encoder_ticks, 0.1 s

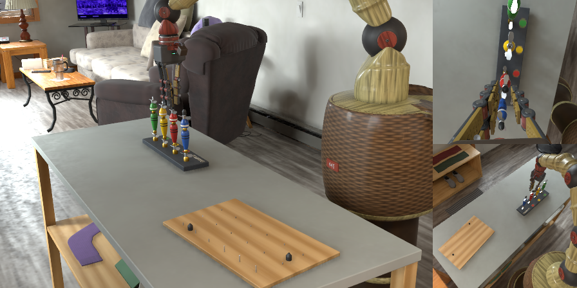R joints 31 26 26 75 0 53 45, 596 -340 207, 0 1 -100, -97 -24 0, 23. Torso joints 287. Base. Camera 1149 1339 628, -37 -88 -31, -92 39 -3
2403,2342,2345,2903,2053,2647,2556,23,287,0,0,2048

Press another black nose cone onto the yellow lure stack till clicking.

2383,2321,2339,2913,2053,2665,2579,23,287,0,0,2048
